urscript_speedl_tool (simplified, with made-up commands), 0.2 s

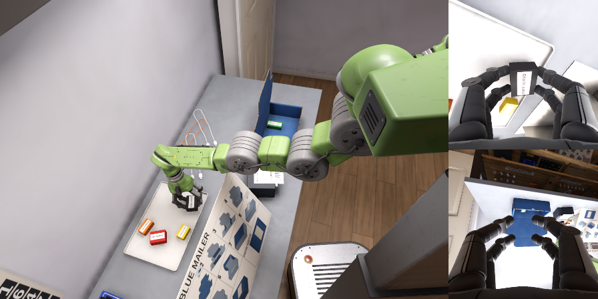R 556 779 889, -74 67 6, -8 0 -100, 28, tips 18 -22 146, 18 22 146, -18 22 146, -18 -22 146. L -220 993 518, 20 97 -17, 98 -19 4, 39, tips 18 27 146, 18 -28 146, -18 -28 146, -18 27 146. Base. Camera 1036, -7 79 61, 100 9 0

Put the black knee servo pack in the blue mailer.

right: speedl(in_tool([0.000, 0.000, 0.000, 0.00, 0.00, 0.00]), a=5)
right: rq_move(198)
right: set_thumb([0.000, 0.000, 0.000])
right: set_index([0.000, 0.000, 0.000])
right: set_middle([0.000, 0.000, 0.000])
right: set_ring([0.000, 0.000, 0.000])
left: speedl(in_tool([0.047, 0.085, -0.158, 0.06, -0.06, 0.32]), a=5)
left: rq_move(208)
left: set_thumb([0.000, 0.000, 0.000])
left: set_index([0.000, 0.000, 0.000])
left: set_middle([0.000, 0.000, 0.000])
left: set_ring([0.000, 0.000, 0.000])
set_base([0.000, 0.000, 0.00])
